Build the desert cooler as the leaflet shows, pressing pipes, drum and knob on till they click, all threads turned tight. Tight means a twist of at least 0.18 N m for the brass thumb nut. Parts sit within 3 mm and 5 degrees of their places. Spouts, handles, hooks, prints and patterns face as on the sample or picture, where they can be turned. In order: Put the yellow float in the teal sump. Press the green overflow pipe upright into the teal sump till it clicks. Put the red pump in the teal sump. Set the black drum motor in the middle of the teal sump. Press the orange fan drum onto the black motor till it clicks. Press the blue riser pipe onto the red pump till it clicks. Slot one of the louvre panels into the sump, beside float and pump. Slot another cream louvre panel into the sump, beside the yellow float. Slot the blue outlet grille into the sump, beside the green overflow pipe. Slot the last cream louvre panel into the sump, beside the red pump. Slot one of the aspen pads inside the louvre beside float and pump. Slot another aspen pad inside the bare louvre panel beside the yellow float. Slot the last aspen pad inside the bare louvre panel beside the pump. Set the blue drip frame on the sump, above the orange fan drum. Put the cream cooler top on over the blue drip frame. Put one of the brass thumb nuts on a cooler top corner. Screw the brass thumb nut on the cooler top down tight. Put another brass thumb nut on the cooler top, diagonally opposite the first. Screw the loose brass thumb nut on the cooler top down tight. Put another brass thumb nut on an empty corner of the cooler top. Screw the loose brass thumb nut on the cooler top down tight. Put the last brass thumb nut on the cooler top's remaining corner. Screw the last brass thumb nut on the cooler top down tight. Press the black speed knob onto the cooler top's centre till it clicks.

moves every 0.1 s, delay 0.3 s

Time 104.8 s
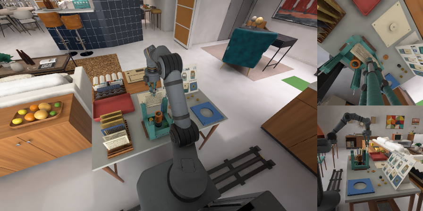C548 R490650411500600499463501593011e510561358

R501533500500501499500
R502527500
R502520501
R502514501
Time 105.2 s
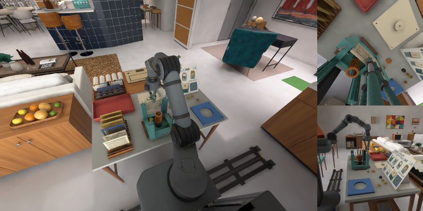C548 R489666411501600499464501593011e508566362

R502511501
R502508501
R502504501
hold
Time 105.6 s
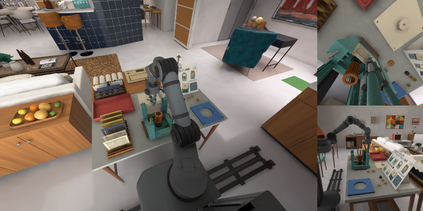C548 R490673411501600499464501593011e507569365

hold
R502503501500500500521
R502502501
hold
R500498500
